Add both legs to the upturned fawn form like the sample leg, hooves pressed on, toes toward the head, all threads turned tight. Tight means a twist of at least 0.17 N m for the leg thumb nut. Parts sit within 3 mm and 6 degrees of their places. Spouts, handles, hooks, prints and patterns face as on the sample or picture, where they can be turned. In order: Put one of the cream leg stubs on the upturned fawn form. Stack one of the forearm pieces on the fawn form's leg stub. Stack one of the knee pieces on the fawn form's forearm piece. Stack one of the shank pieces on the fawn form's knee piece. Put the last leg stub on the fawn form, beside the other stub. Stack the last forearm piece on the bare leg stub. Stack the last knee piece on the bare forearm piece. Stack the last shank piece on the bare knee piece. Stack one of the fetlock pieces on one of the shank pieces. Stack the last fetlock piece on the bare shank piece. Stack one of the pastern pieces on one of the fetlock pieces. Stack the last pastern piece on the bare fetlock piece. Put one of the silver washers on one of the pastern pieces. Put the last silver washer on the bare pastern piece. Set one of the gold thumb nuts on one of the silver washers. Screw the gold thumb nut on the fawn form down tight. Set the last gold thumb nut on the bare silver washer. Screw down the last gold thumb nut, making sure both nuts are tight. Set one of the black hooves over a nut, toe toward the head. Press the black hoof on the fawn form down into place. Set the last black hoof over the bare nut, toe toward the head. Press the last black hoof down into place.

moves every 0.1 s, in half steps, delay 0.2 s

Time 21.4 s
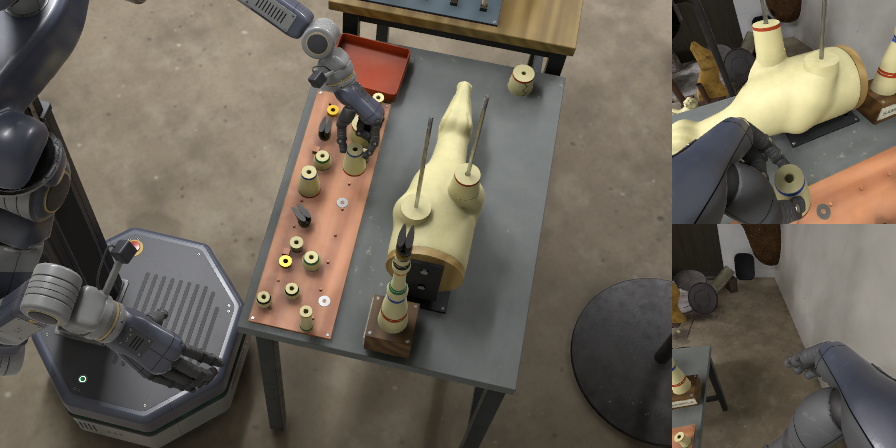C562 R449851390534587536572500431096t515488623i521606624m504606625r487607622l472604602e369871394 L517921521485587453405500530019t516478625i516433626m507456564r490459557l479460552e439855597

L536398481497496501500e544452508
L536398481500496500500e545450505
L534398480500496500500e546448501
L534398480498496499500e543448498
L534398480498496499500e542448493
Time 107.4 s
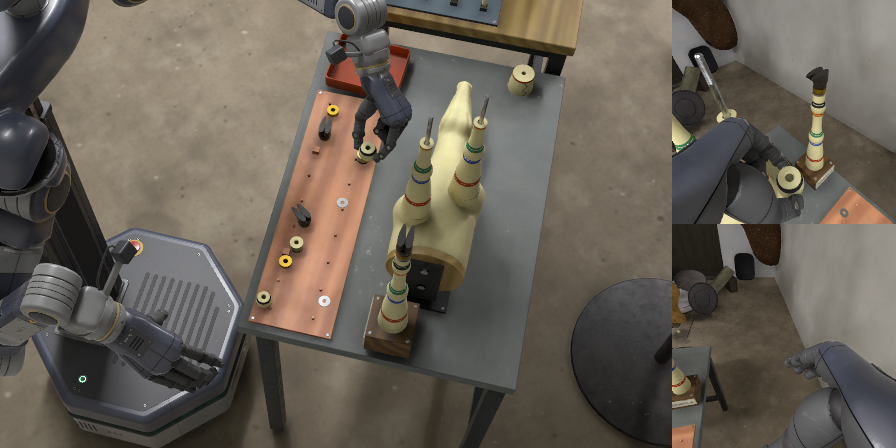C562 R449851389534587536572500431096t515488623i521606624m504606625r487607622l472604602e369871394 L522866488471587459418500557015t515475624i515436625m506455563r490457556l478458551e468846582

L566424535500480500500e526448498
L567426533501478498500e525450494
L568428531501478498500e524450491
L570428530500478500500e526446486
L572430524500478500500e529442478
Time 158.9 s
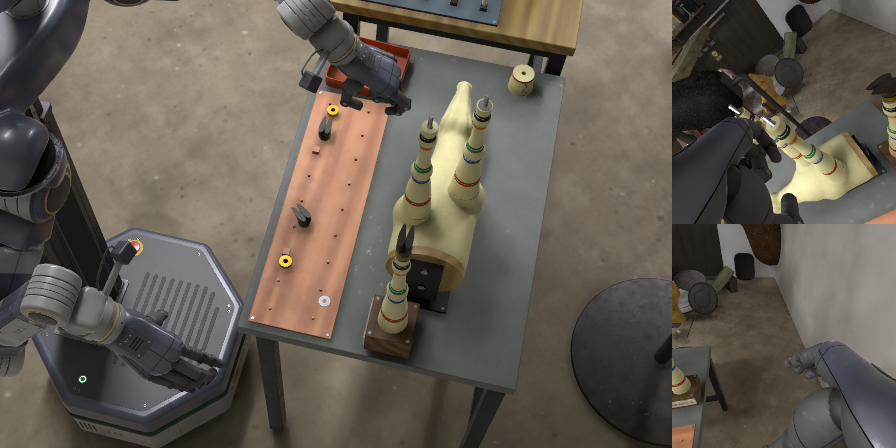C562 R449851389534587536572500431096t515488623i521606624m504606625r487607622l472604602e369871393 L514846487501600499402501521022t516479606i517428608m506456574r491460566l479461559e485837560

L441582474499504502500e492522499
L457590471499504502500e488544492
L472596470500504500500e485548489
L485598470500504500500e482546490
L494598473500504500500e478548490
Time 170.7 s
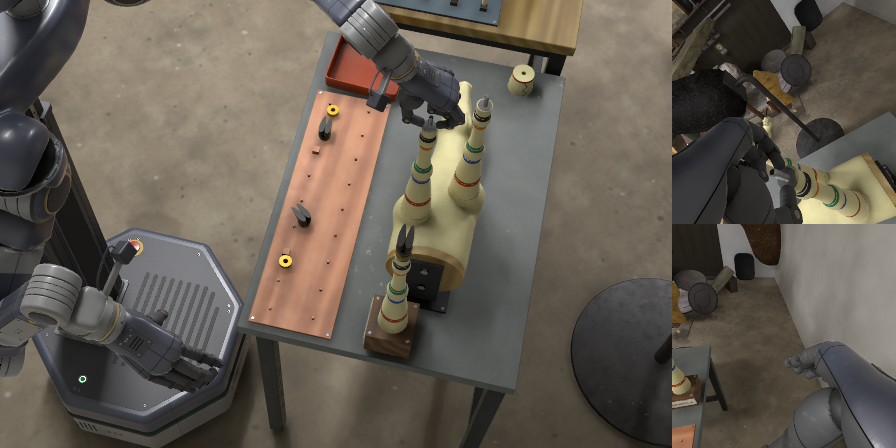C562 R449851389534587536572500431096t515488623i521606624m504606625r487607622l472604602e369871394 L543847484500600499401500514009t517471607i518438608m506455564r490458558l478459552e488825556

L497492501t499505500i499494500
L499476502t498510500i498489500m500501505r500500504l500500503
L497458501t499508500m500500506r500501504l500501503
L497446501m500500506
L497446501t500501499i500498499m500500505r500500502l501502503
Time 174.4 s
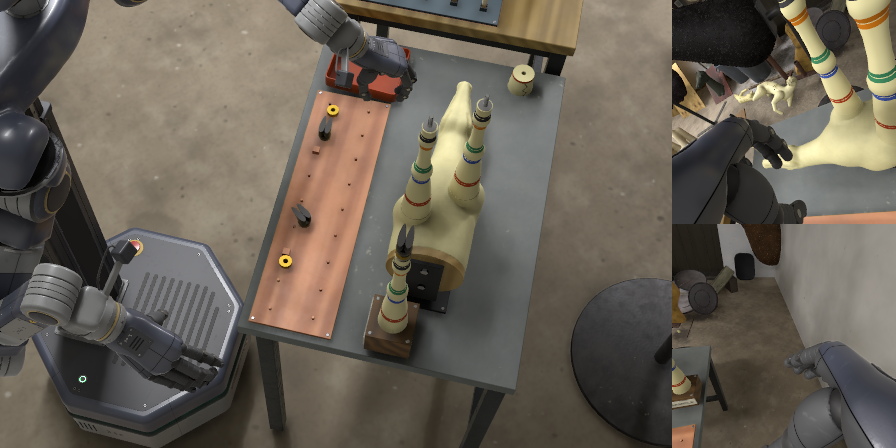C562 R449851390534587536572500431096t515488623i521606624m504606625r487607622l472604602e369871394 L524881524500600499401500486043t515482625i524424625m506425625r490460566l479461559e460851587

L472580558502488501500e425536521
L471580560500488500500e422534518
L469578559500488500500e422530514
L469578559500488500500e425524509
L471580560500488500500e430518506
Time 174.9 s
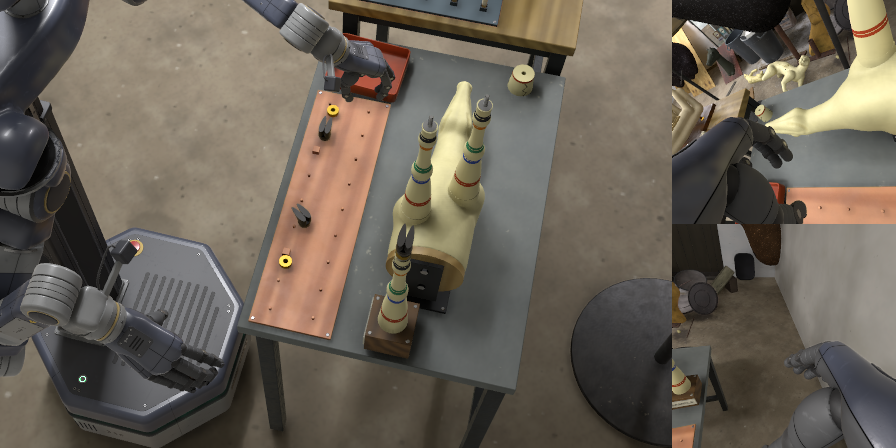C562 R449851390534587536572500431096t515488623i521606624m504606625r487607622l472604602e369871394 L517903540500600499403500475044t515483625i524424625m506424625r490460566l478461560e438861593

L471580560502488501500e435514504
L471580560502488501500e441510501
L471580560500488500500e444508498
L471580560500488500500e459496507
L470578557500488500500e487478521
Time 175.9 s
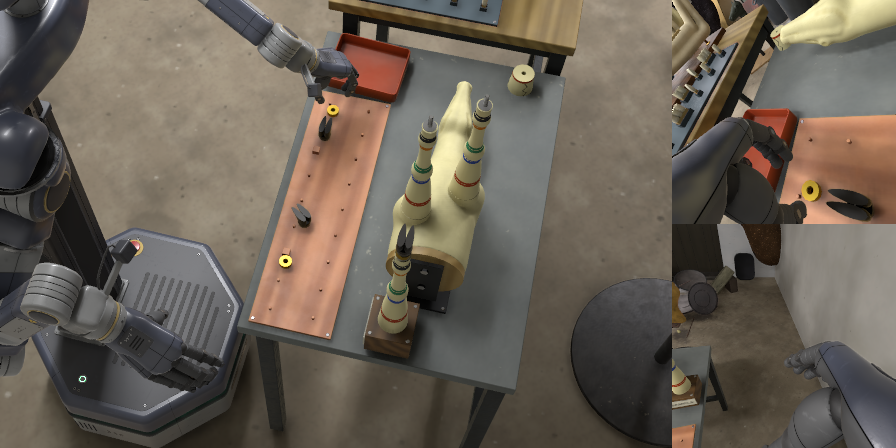C562 R449851390534587536572500431096t515488623i521606624m504606625r487607622l472604602e369871394 L503946569500600500410499456044t515483625i524424625m506424625r490460566l478461560e417863595

L501518498
L501508498
hold
hold
hold
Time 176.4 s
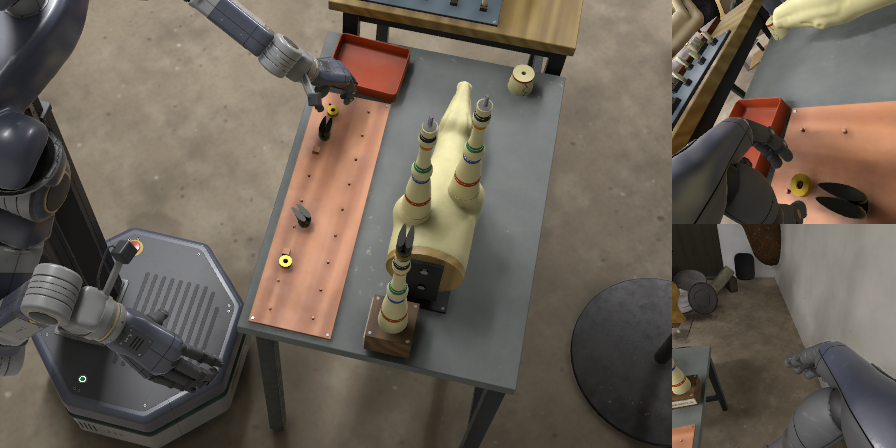C562 R449851390534587536572500431096t515488623i521606624m504606625r487607622l472604602e369871394 L503951568499600500411499455044t515483625i524424625m506424625r490460566l478461560e418866593

hold
hold
L500498500
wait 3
L498510499501500498500t500495500i500505500m500505500
L496522499
L498526499t500495500i500505500m500505500
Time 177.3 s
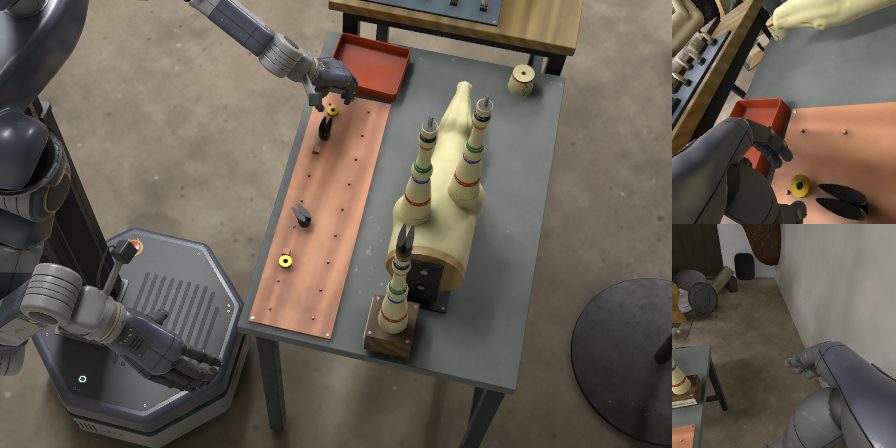C562 R449851390534587536572500431096t515488623i521606624m504606625r487607622l472604602e369871394 L504951568500600500411500455044t515483625i524424625m506424625r490460566l478461560e418866592

L500524500t500495500i500505500m500505500
L498518499t500496500i500505500m500505500
L498510499t500495500i500505500m500505500
L497504501t500495500i500505500m500505500
Lt500495500i500505500m500505500
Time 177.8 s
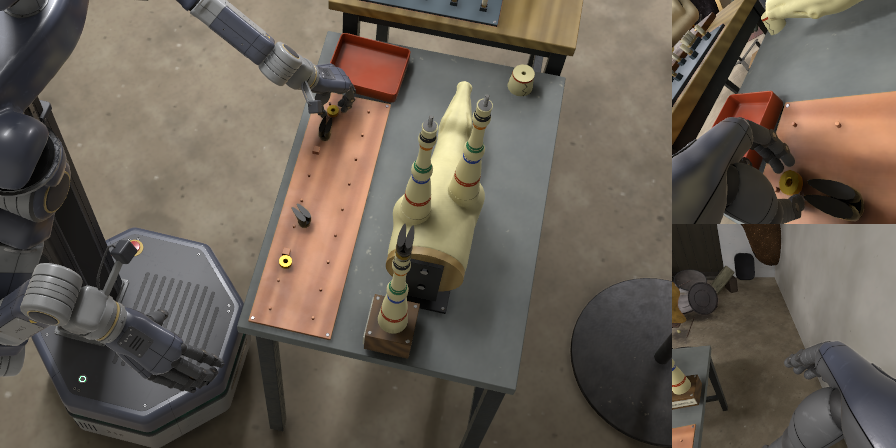C562 R449851389534587536572500431096t515488623i521606624m504606625r487607622l472604602e369871394 L503957568500600500411500455028t515475625i524433625m506432625r490460566l478461560e418869589

Lt500495500i500505500m500505500
Lt500500499i500506500m500500499
Lt500493498i500503499m500503499r500500499l500500499
Lt501486496i499505498m500506498r500500497l501500497
Lt502482495m500507497
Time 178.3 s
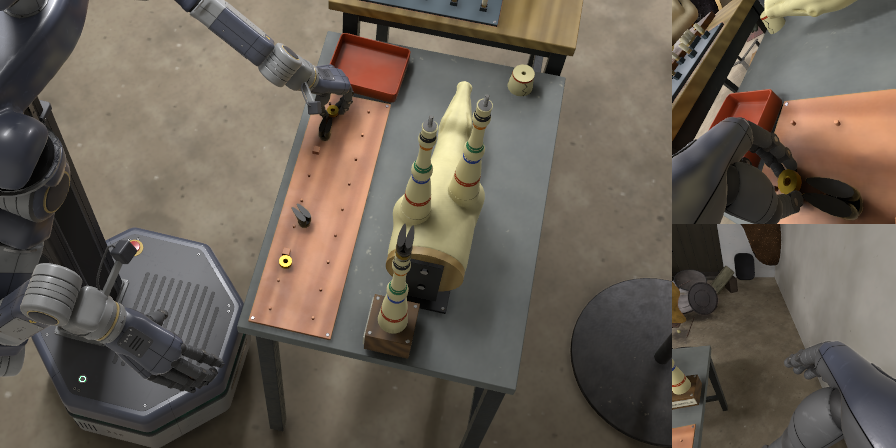C562 R449851389534587536572500431096t515488623i521606624m504606625r487607622l472604602e369871394 L503958568500600500411500455021t515473625i524439626m506436625r490460566l478461560e418869589

Lt501487496m500506497r500500497l501499497
Lt501488497r500500497l501499497
Li499506498r500500497
L500494500t501488497m499507498r500500497l500500498
L500474500t501487497r500500497l500500498e504488514
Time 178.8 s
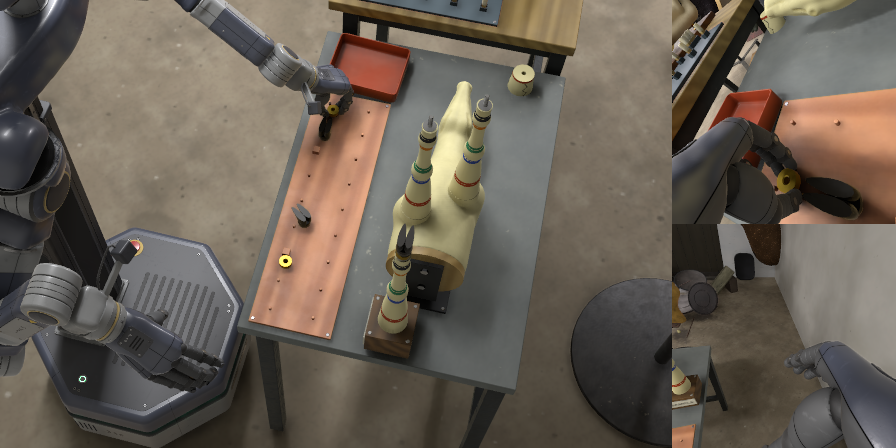C562 R449851390534587536572500431096t515488623i521606624m504606625r487607622l472604602e369871394 L503958568500600500411500455019t515471624i524438626m507436625r490460562l479460556e418869589

L500450500l500500498e501478523
L504424493r500499497l500499498e504472527
L512406483l500499498e510470527
L523404470500502500500t501485496i499506498m500508497e527476520
L532408460t501484495i499507498m500509496r499499499l500499499e541484510
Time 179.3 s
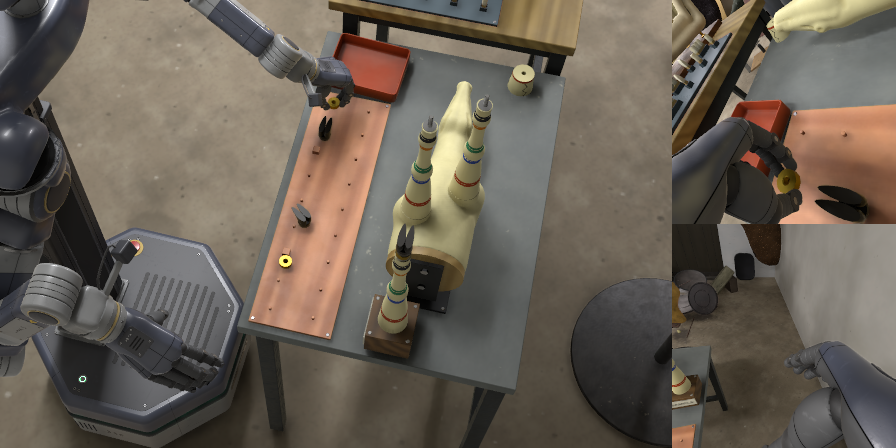C562 R449851390534587536572500431096t515488623i521606624m504606625r487607622l472604602e369871394 L505945567500600500411500455018t515471624i524439625m506436626r490459558l479460552e419863595

L539412454500504500500e552488503
L540414450r500499499e558490496
L539414452500502500500t501484495r500498499e563488494
L539414452500502500500e568484491
L539414452500504500500e572482488
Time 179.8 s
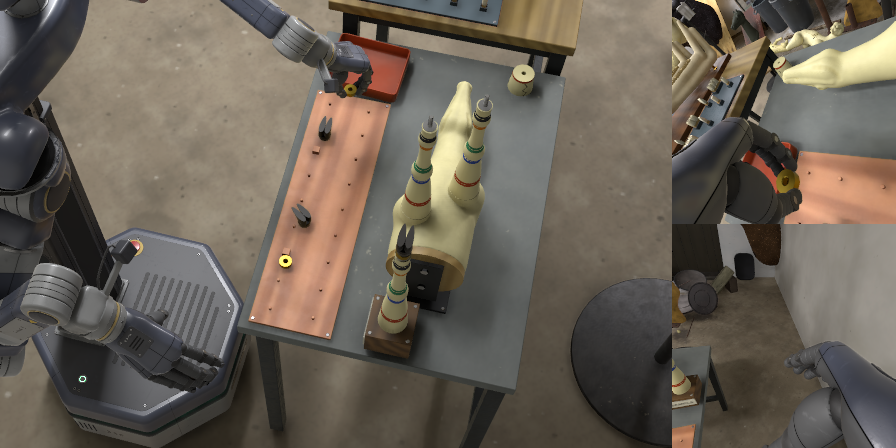C562 R449851389534587536572500431096t515488623i521606624m504606625r487607622l472604602e369871394 L515920555500600500410500457018t516470624i524439625m506436625r490458556l478458551e433859596

L539414452e575478485
L539414452500502500500e576472481
L539416452500504500500e577466478
L539416452e576460475
L539414452500502500500e573458470
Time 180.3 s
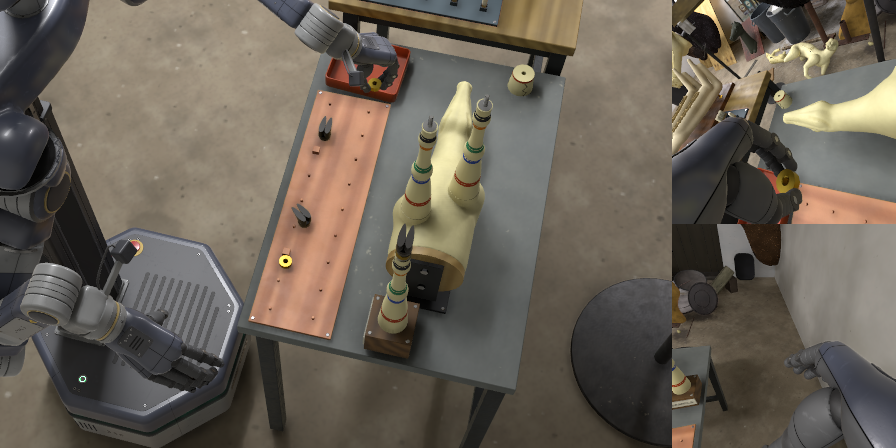C562 R449851390534587536572500431096t515488623i521606624m504606625r487607622l472604602e369871394 L526897542500600500409500459017t516470624i524439625m506436625r490457556l478458551e453852591

L539414452501502498500e571454465
L539414452501504498500e565452463
L539414452e562448460
L539414452498502499500e558446454
L539414452498504499500e552444452
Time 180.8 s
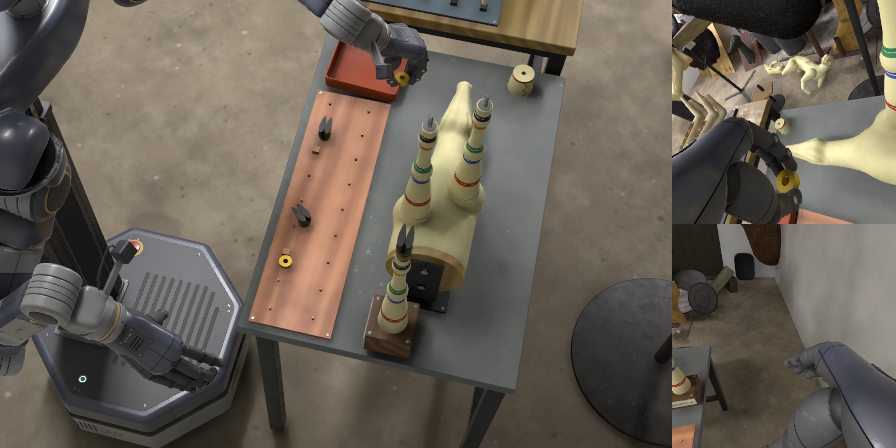C562 R449851389534587536572500431096t515488623i521606624m504606625r487607622l472604602e369871394 L537873528500600500407500462017t516470624i524439625m506436625r490457556l478458551e473839582

L539414454e550440447
L537414453500502500500e545440443
L538414451e539438439
L540418450501504498500
L543422449
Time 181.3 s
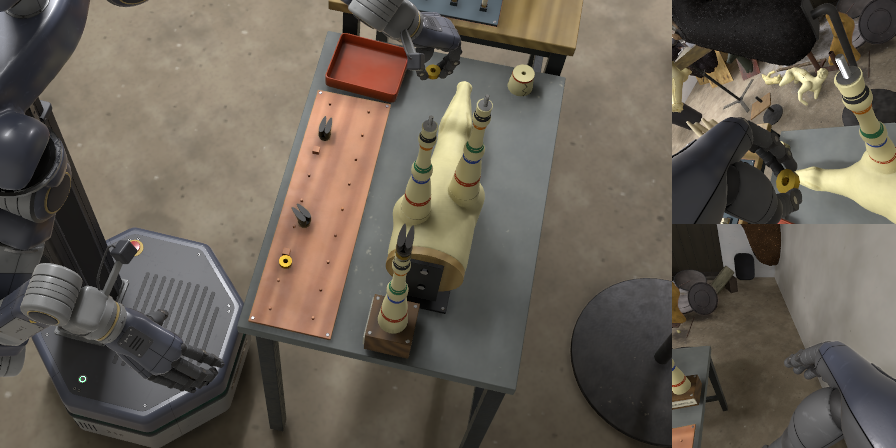C562 R449851389534587536572500431096t515488623i521606624m504606625r487607622l472604602e369871394 L549850515499600500407499464017t516470624i524439625m506436625r490457556l478458551e485823567

L546440446
L548462445499502497500
L543482449499504497500
L534494461
L523500476
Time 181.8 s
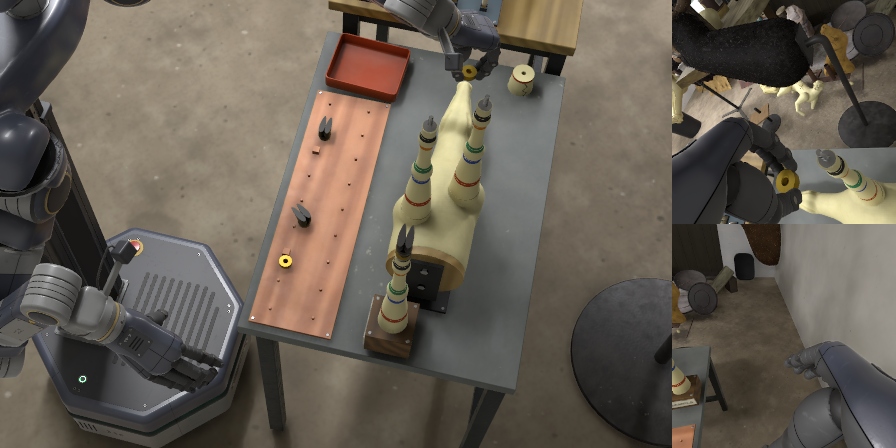C562 R449851389534587536572500431096t515488623i521606624m504606625r487607622l472604602e369871393 L562834500500600500406500467017t516470624i524440625m506436625r490457556l478458551e491811547

L513500487
L503500497i499503499m500511496
hold
L497500503500500500500
hold
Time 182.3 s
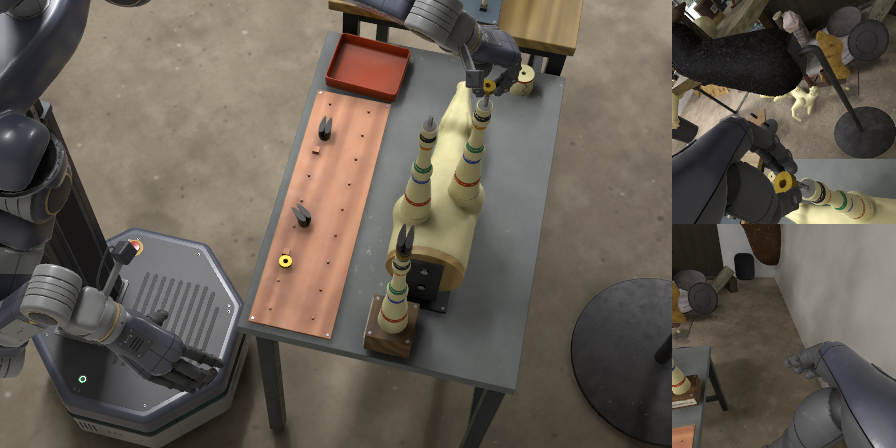C562 R449851389534587536572500431096t515488623i521606624m504606625r487607622l472604602e369871393 L566834494500600500405500468016t516469624i524442625m506436626r490457556l478458551e491810541

L497498501
L499498497505500497500
L499498496510500495500
L499498496511500493500e499490491
L499498496511500493500
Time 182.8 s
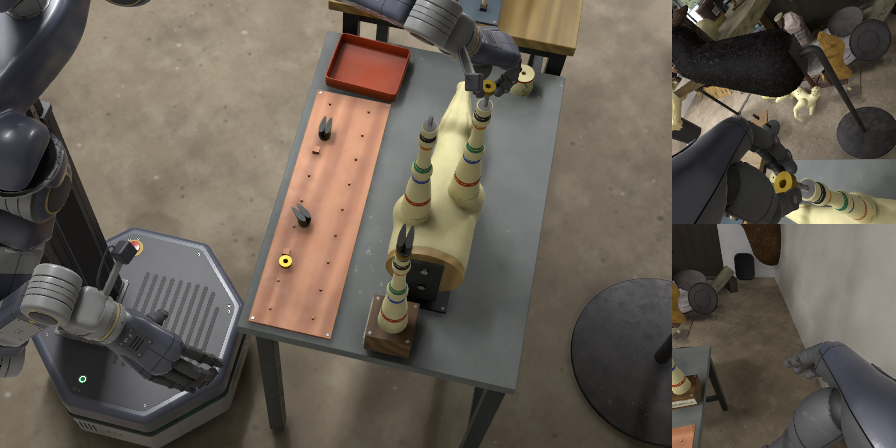C562 R449851389534587536572500431096t515488623i521606624m504606625r487607622l472604602e369871393 L567834493501600503405502468016t516469624i524441625m507436626r490457556l478458551e491810540

L497498497508500494500
L496500499505500497500
hold
hold
hold
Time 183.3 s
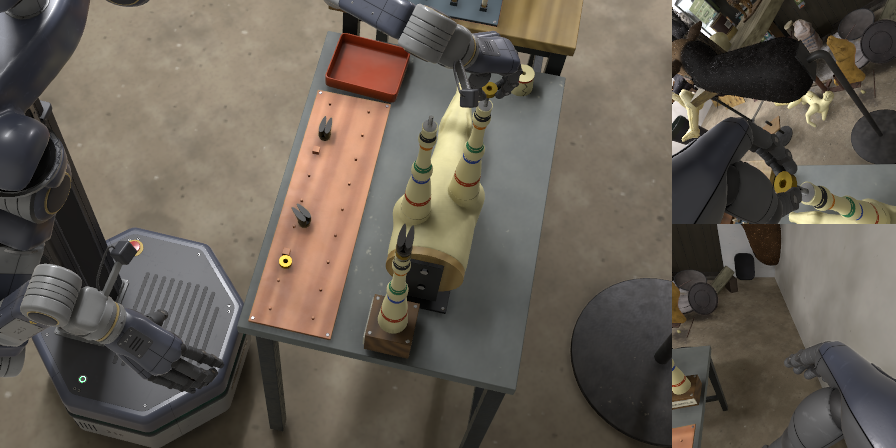C562 R449851389534587536572500431096t515488623i521606624m504606625r487607622l472604602e369871394 L567834492506599510406509468016t516469624i524441625m507436626r490457556l478458551e491808538

Lt499485496m499512495
hold
L497498503
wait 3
L499502504498500499500
L499506504496500499500
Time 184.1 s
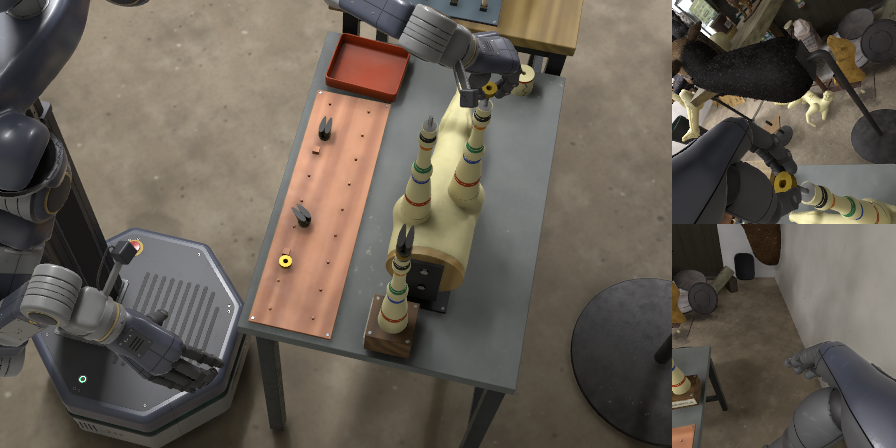C562 R449851389534587536572500431096t515488623i521606624m504606625r487607622l472604602e369871394 L567834492506599510406509468016t515469624i523441625m506436626r490457556l478458551e491808538

L497508503
L497508503
L497508501
L497510501
L499512504
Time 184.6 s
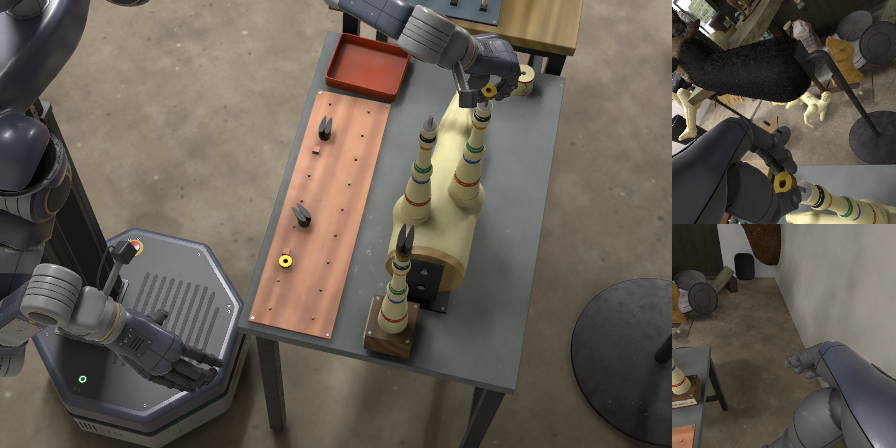C562 R449851389534587536572500431096t515488623i521606624m504606625r487607622l472604602e369871394 L567836492506599509406509468016t515469624i523442625m506436626r490457556l478458551e491810540

L499510504
L499508504
L499508504
L499508504
L499508504
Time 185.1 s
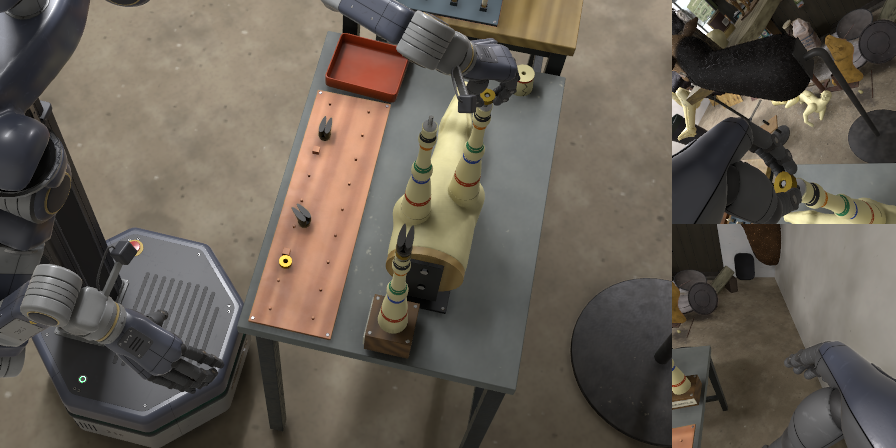C562 R449851389534587536572500431096t515488623i521606624m504606625r487607622l472604602e369871394 L567839492506599509406508468016t515469624i523442625m506436625r490457556l478458551e492812540

L499506504
L499506504
Li499502499m500512494
hold
hold
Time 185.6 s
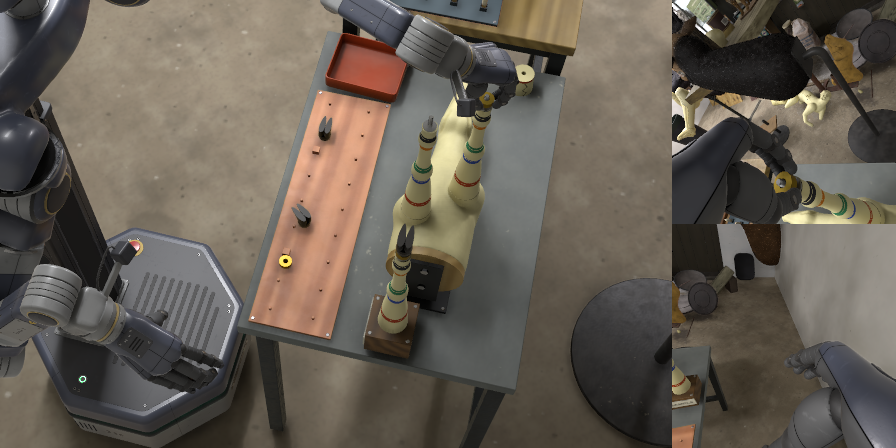C562 R449851389534587536572500431096t515488623i521606624m504606625r487607622l472604602e369871394 L567841492506599509406509468016t515469624i523441625m506436625r490457556l478458551e492813540

Lt500492498i500501500m499506498
Lt500499500m499500500
Lt500502500i500499500m500499500
Lt500503500i500497500m500497500
Lt500504500i500496500m500496500
Lt500507500i500490500m500493500r500501502l500501501
Lt499511500i500487501m500492500r500503503l500501504
Lt499507500r500501505l500501503
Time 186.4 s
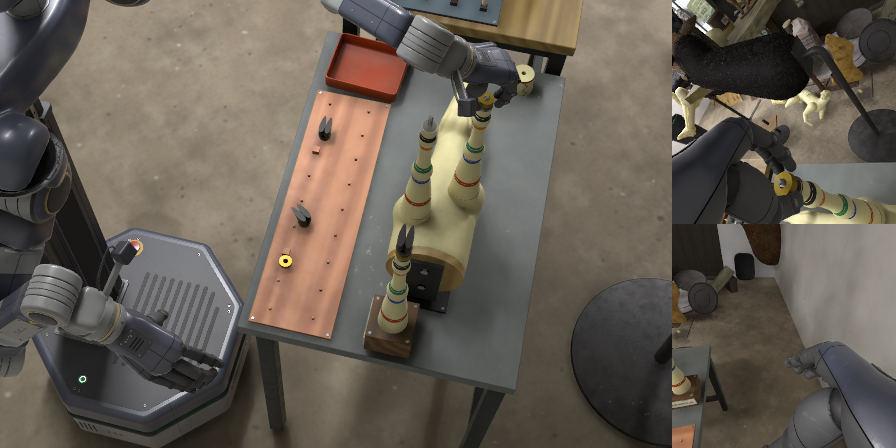C562 R449851389534587536572500431096t515488623i521606624m504606625r487607622l472604602e369871394 L567841493506599509406509468027t516475625i523436625m506430626r490457556l478459551e492813540

Lr500501503l501501505
Lr500500502l500500503
Li500499500r500499504l500500503
Lr500499504l500500502
L503498516
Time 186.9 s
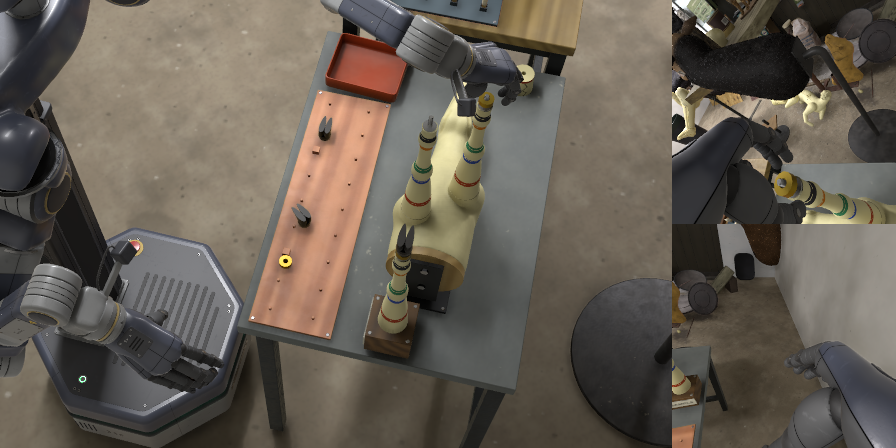C562 R449851389534587536572500431096t515488623i521606624m504606625r487607622l472604602e369871394 L567841493506599509406509468042t515482625i523425626m506425626r490459562l478460557e492813540

L514496539r500501501
L523496546r500501501l501500501
L526498534
L530498517t501495500r500501501l501501501
L532498500t502494500
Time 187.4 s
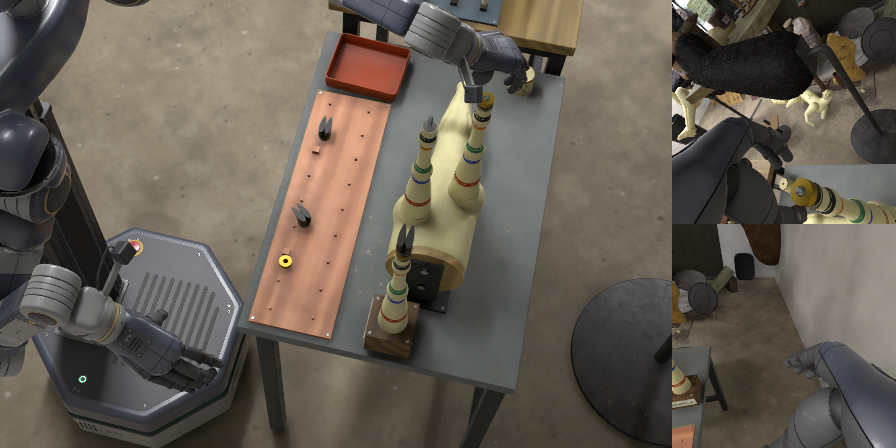C562 R449851389534587536572500431096t515488623i521606624m504606625r487607622l472604602e369871394 L571841500506599509406508468047t513486625i523425626m506425626r490459565l479460559e491813543

L527498484t504494500
L516498472t505495499
L501498466
L486500466t505501500
L475500475
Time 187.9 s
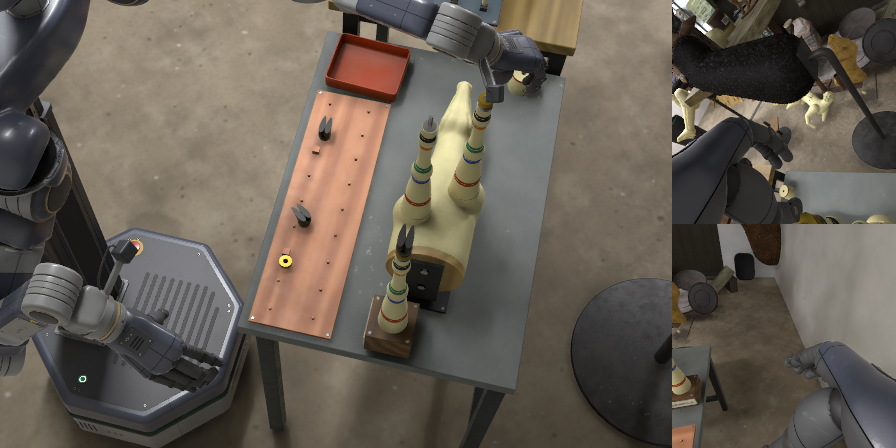C562 R449851390534587536572500431096t515488623i521606624m504606625r487607622l472604602e369871394 L578841497506599509406508468036t514476623i523425626m506425626r490460566l479461559e491811535

L467500485t503507501e501502511
Re500498500 L466502501t500508501e501504528
L467502516t498510501
L476502528t496509501
L492500537500500500500t493507501
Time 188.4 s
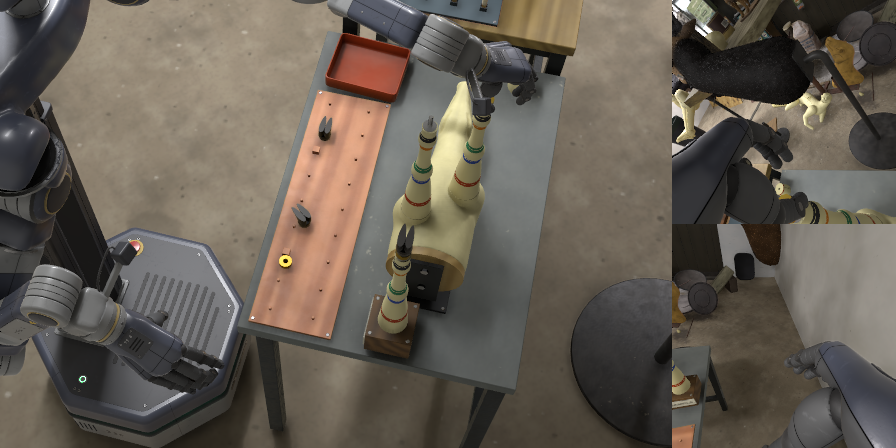C562 R449851389534587536572500431096t515488623i521606624m504606625r487607622l472604602e368871395 L572841493507599508406509468038t521478624i523425626m506425626r490460566l479461559e492811537

L504500537t492502500
L519500532t492497500
L528502518t494492499
L529500501t498490499
L522500486t501492499
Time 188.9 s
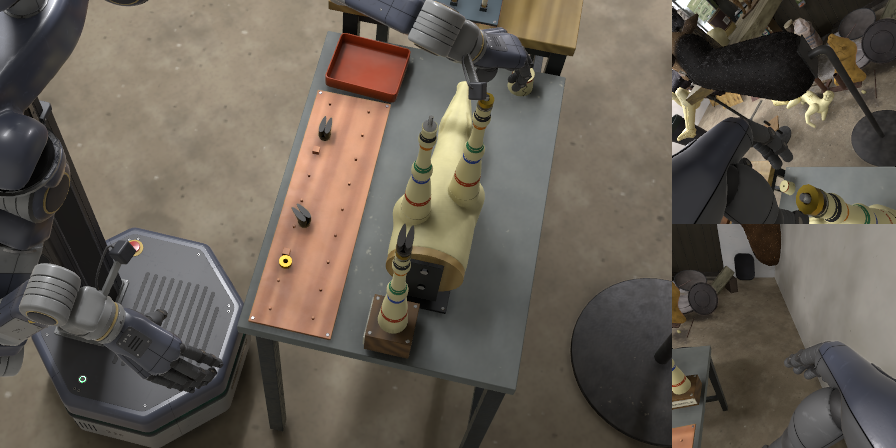C562 R449851390534587536572500431096t515488623i521606624m504606625r487607622l472604602e368871394 L573841501506599508406509468049t511488625i523425626m506425626r490460566l479461559e491813542

L513498475t503494500
L503498467t506496501
L488498466t507500501
L475500473t507503501
L465502484t506507501
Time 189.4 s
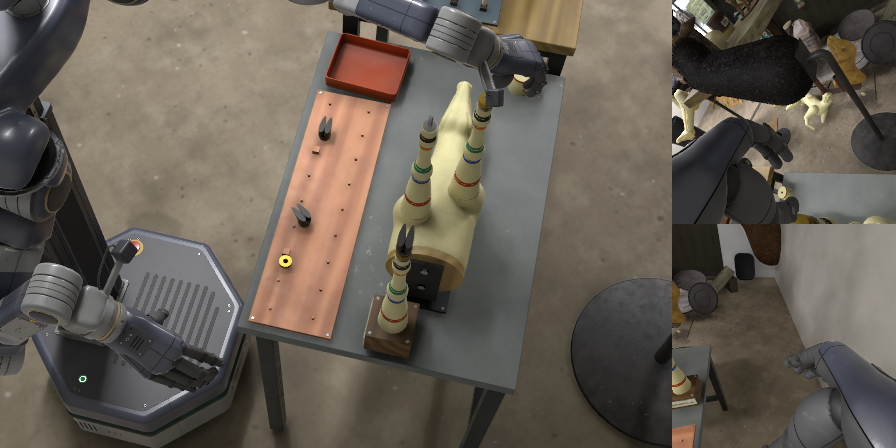C562 R449851390534587536572500431096t515488623i521606624m504606625r487607622l472604602e368871394 L577841495506599509406509468034t512474623i523425626m506425626r490460566l479461559e491811535

L464502500t503510501
L466502518t499512501
L477500530t497511501
L492500537t493508501e499500529
L504502537t492503500
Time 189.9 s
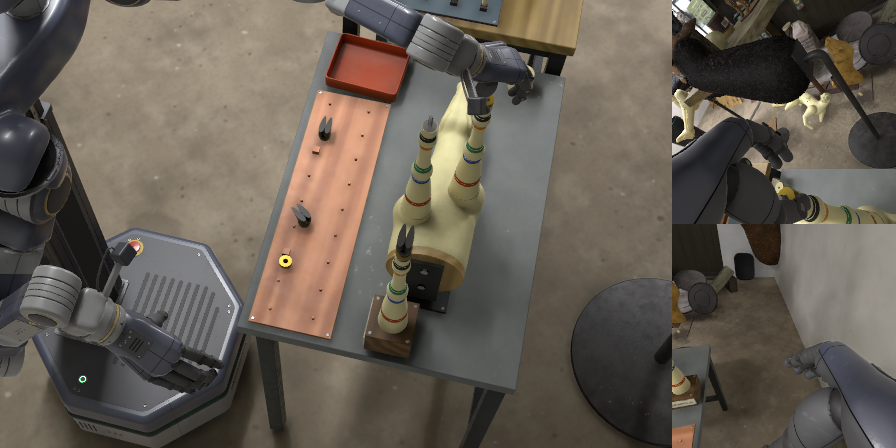C562 R449851389534587536572500431096t515488623i521606624m504606625r487607622l472604602e368871394 L570841494507599508406509468045t522484624i523425626m506425626r490460566l479461559e492813541

L517502531t492497500
L527502520t494493500
L530500504t498490500
L523498487t501490499
L513498475t504493499
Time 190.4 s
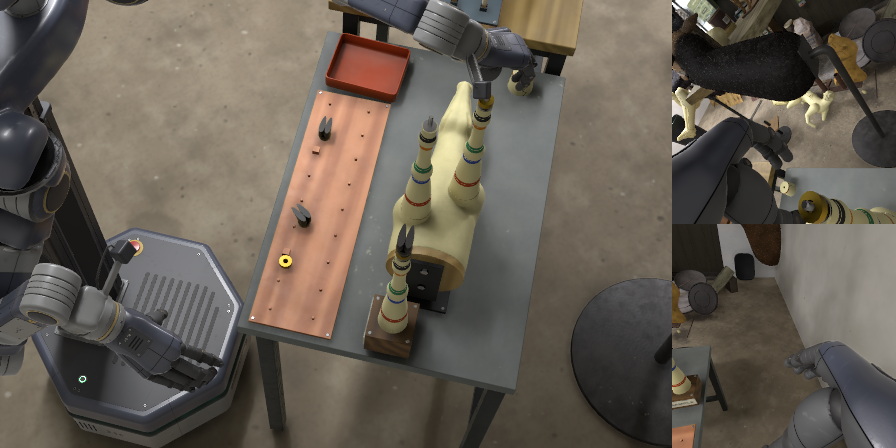C562 R449851390534587536572500431096t515488623i521606624m504606625r487607622l472604602e368871394 L575841501506599508406509468047t510487625i523425626m506425626r490460566l479461559e491812541

L502498469t506495500
L488498466t507499500
L475500473t507503501
L465502484t506507501
L464502500t503511502
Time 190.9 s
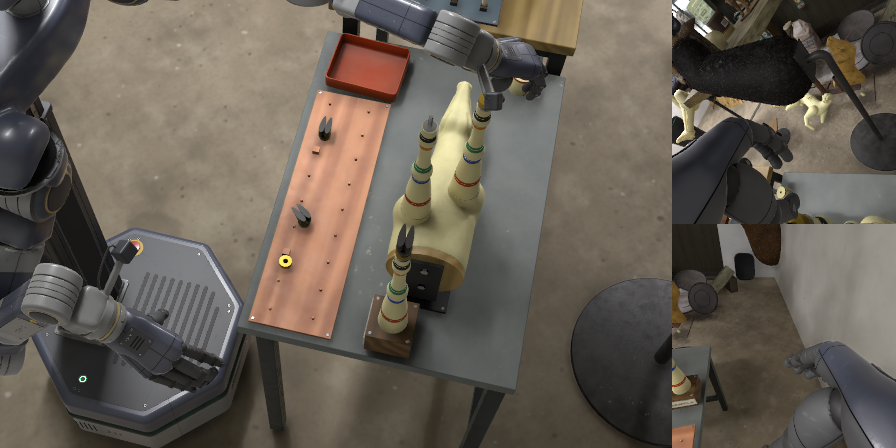C562 R449851389534587536572500431096t515488623i521606624m504606625r487607622l472604602e368871394 L576841494507599508406509468032t515472623i523425626m506425626r490460566l479461559e491811535

L467502516t499512502
L477500530t497511501
L489500539t494508501e498500531
L504502539t492503500
L519502532t492497500
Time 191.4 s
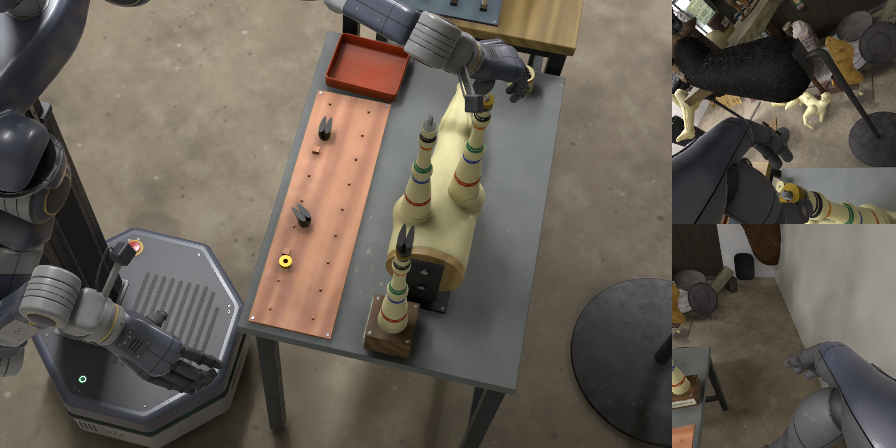C562 R449851389534587536572500431096t515488623i521606624m504606625r487607622l472604602e368871394 L570841496507599508406509468049t521489625i523425626m506425626r490460566l479461559e491813542

L527502520t494493499
L529500501t497490499
L523500487t501490499
L515500475t503493500
L502498469t506495500
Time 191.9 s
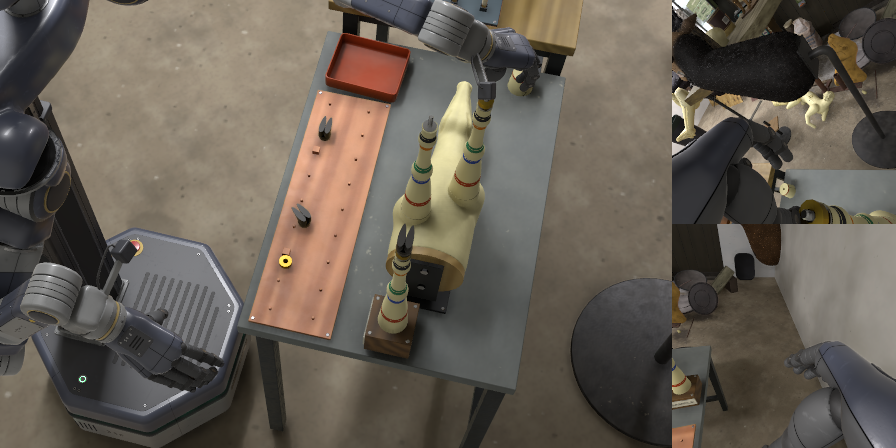C562 R449851390534587536572500431096t515488623i521606624m504606625r487607622l472604602e368871394 L576842500506599508406508468045t509485624i523425626m506425626r490460566l479461559e491812541

L487498468t507499501
L475500475t507503501
L465502484t506507502
L462502500t503511502
L463502517t499512502
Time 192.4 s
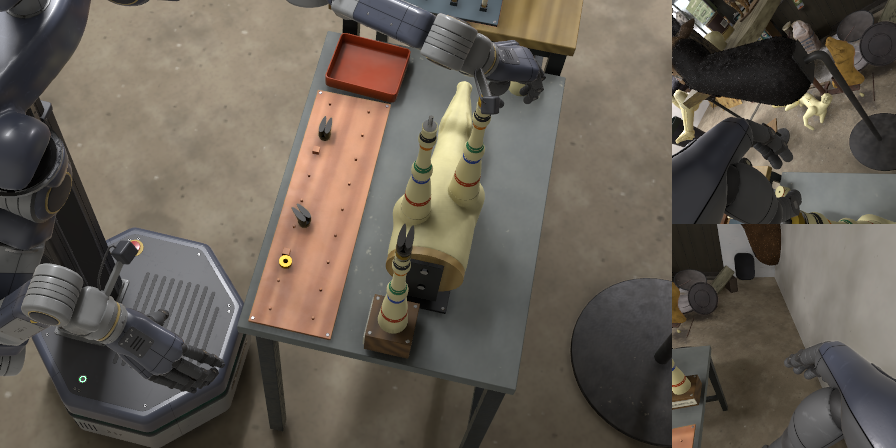C562 R449851389534587536572500431096t515488623i521606624m504606625r487607622l472604602e368871394 L575842493507599508406509468033t518472623i523425626m506425626r490460566l479461559e492812536

L466502520t497511501
L468502513t494508500e501504523
L478500503t495502500e501498511
Lt497498500
Lt499496500
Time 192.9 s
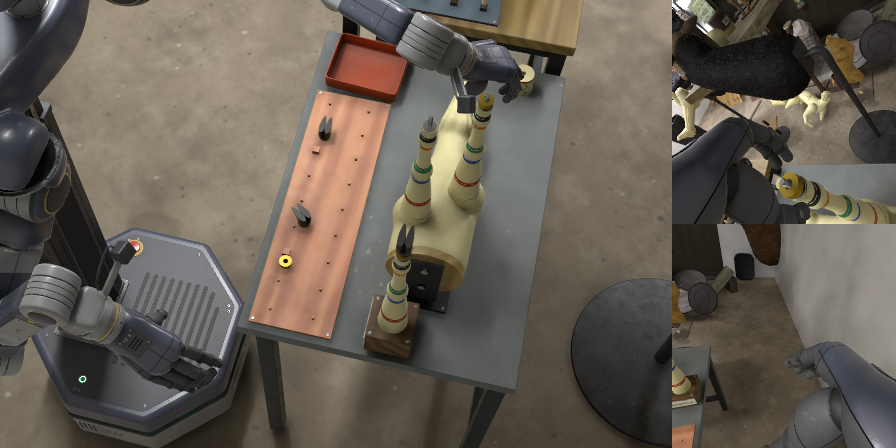C562 R449851390534587536572500431096t515488623i521606624m504606625r487607622l472604602e368871394 L567842495507599508406509468047t516486625i523425626m506425626r490460566l479461559e491814543

hold
hold
hold
L503498480t500495500i500505500m500505500
L510498463t500494500i500506500m500506500
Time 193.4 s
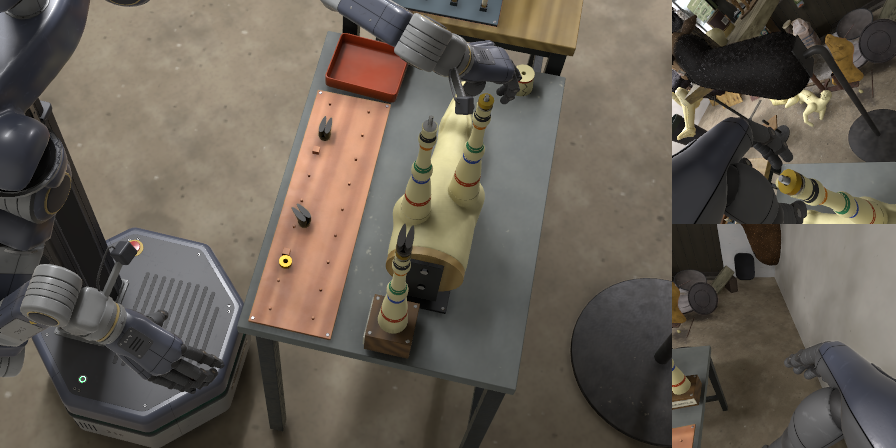C562 R449851389534587536572500431096t515488623i521606624m504606625r487607622l472604602e368871394 L567842494506599509406509468043t515483625i523425626m506425626r490460566l479461559e491814543

L510498491t500494500i500506500m500506500
L504498533t500496499i500502499m500502499
L488498555t500491498i500505499m500505499r500500499l500500499
L473500554t499498500i500501500m500501500r500500501l500500501
L473502525t498496499l500500501
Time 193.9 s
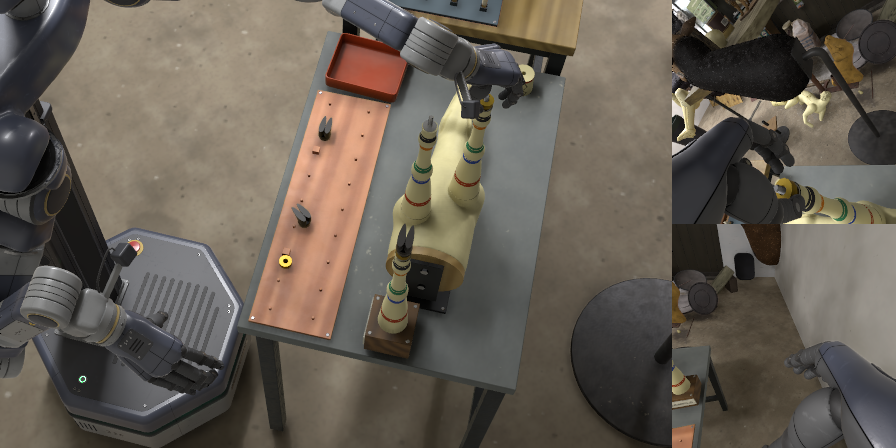C562 R449851389534587536572501431096t515488623i521606624m504606625r487607622l472604602e368871394 L568842495506599509406509468031t517478625i523432625m506431625r490460566l479461559e491814543

L480502483t499500500r500500501
L500500451e505488455
L517498443t500501500l500500499e502480437
L524496468
L520496505
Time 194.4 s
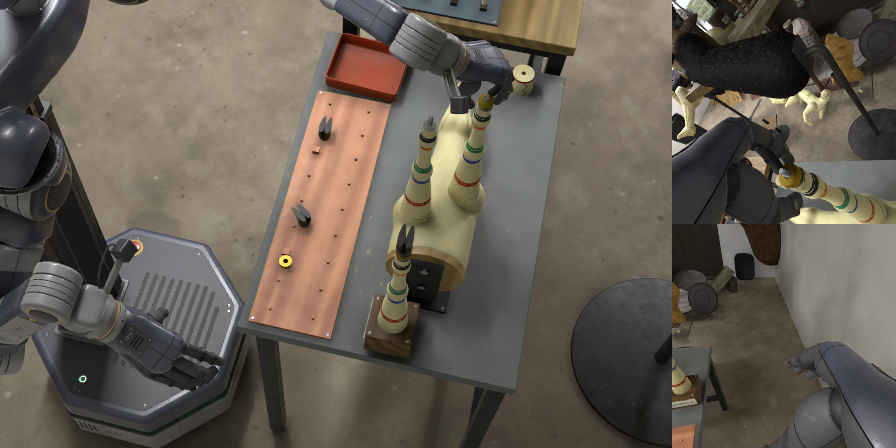C562 R449851390534587536572500431096t515488623i521606624m504606625r487607622l472604602e368871394 L566842491506599509406509468028t515474624i523431626m506430626r490460567l479461560e492813540

L502496543
L483498562
L474502546t499499500
L473502516
L486502472
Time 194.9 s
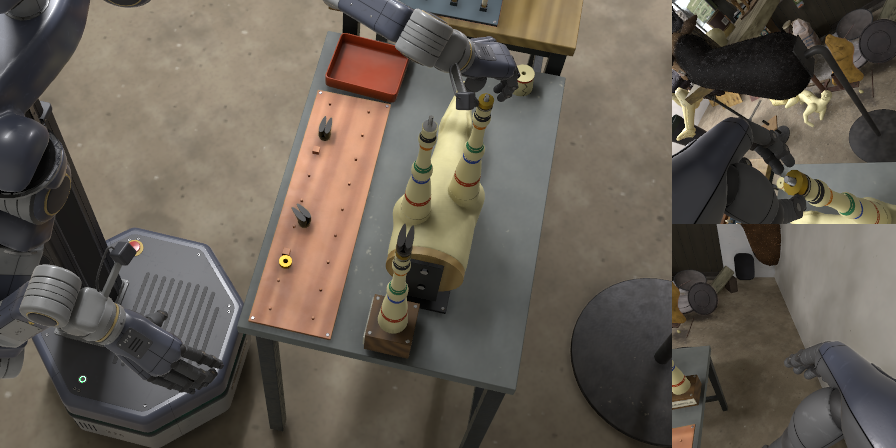C562 R449851390534587536572500431096t515488623i521606624m504606625r487607622l472604602e368871393 L566842498507599508406509468029t515476624i523432626m506432626r490460567l479461559e491815546

L503500446
L519498449
L525496475
L515496518e499492504
L498496550e500500542
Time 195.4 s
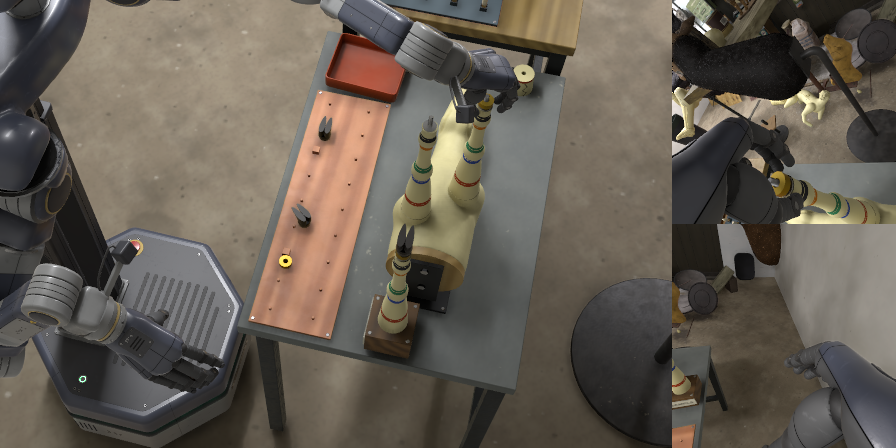C562 R449851389534587536572501431096t515488623i521606624m504606625r487607622l472604602e368871394 L568842489506599509406509468028t515475624i523432626m506431626r490460567l479461559e492814537

L481498557e498508556
L470502545
L475504504
L489502465
L509500448
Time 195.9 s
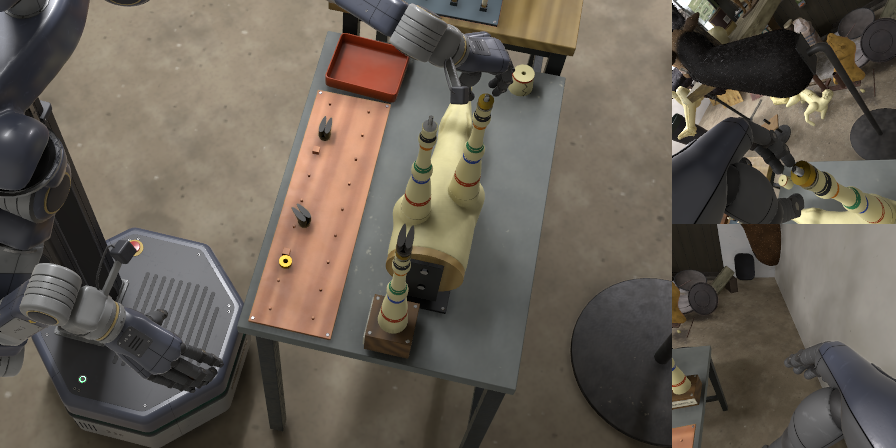C562 R449851390534587536572500431096t515488623i521606624m504606625r487607622l472604602e368871394 L564842498507599508406509468028t515475624i523432626m506432626r490460567l479461559e491815547

L523498451
L522496484
L513494525
L494496555
L476500557e497510560
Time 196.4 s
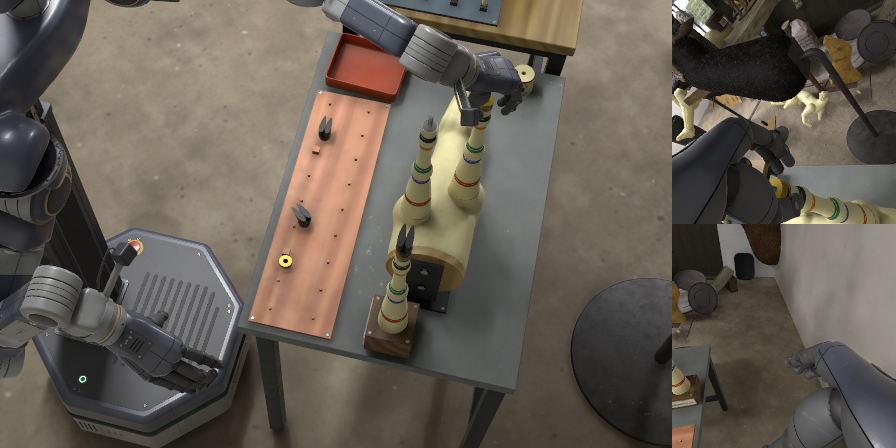C562 R449851389534587536572501431096t515488623i521606624m504606625r487607622l472604602e368871394 L569842491506599509406509468028t515475624i523432626m506432626r490460567l479461559e492813539

L471502535e497504541
L476502496
L494502460
L513500443
L522498459
